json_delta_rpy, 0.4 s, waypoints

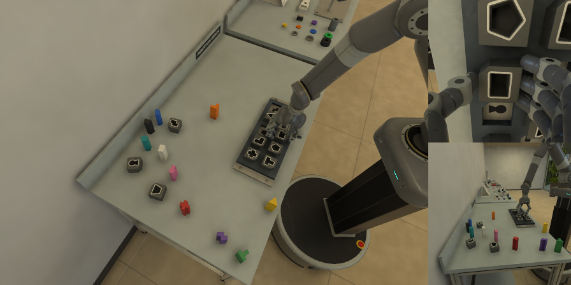R 411 -202 53, 1 0 -100, 88 -48 1, 50, tips 0 -38 176, 30 35 178, 0 36 178, -30 35 178. Base. Camera 752 382 927, -4 -52 -85, -100 1 3

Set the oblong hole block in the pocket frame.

{"arm": {"position": {"x": 0.2, "y": -0.1, "z": 3.7}, "grip": 0.41, "thumb": {"thumb_x": 0.0, "thumb_y": -7.0, "thumb_z": 0.0}, "index": {"index_x": 0.0, "index_y": 7.5, "index_z": 0.0}, "middle": {"middle_x": 0.0, "middle_y": 6.5, "middle_z": 0.0}, "ring": {"ring_x": 0.0, "ring_y": 7.5, "ring_z": 0.0}}, "base": {"forward": -0.1, "left": 0.0, "turn_left": 0.0}}
